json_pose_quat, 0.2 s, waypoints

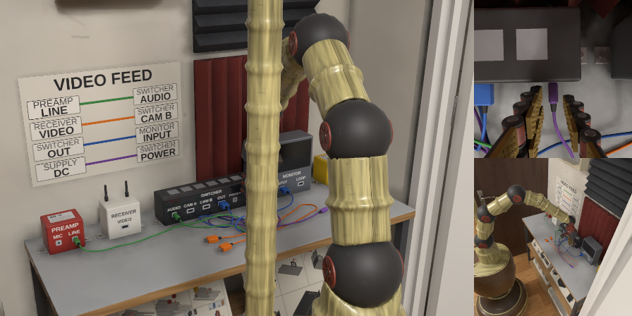R 708 37 831, 22 8 -97, 35 -94 0, 25. Camera -718 362 1498, 92 -18 -36, -19 -98 0
{"arm": {"position": [0.708, 0.037, 0.831], "rotation": [0.020, -0.977, -0.177, -0.114], "gripper": 0.025}}

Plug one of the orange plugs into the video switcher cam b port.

{"arm": {"position": [0.708, 0.036, 0.831], "gripper": 0.026}}
